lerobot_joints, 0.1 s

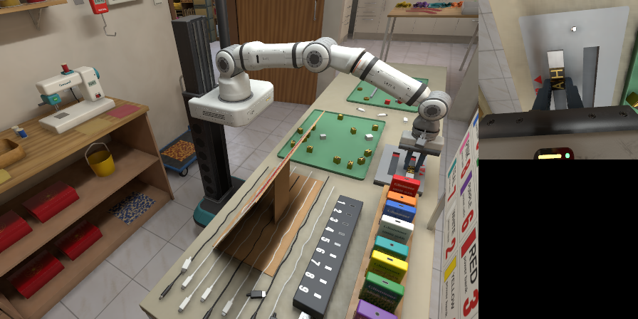R joints 6 75 37 0 67 83, 810 -81 38, 0 0 -100, -100 -1 0, 21. Torso joints 572. Base. Camera 737 -964 642, -47 65 -59, 84 53 -9
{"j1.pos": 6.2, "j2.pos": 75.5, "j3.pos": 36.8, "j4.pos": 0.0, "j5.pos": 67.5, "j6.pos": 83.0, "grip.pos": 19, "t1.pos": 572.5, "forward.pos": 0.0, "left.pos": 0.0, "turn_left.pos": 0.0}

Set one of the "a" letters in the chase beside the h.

{"j1.pos": 6.3, "j2.pos": 75.7, "j3.pos": 36.6, "j4.pos": 0.0, "j5.pos": 67.4, "j6.pos": 82.9, "grip.pos": 14, "t1.pos": 572.6, "forward.pos": 0.1, "left.pos": 0.0, "turn_left.pos": 0.0}
